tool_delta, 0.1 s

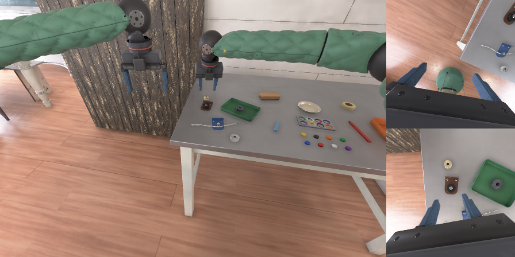R 67 374 732, 0 97 26, 100 0 0, 54. L -155 279 542, 0 100 0, 100 0 1, 110. Camera 503, 0 65 76, 100 0 0

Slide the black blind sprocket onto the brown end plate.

done
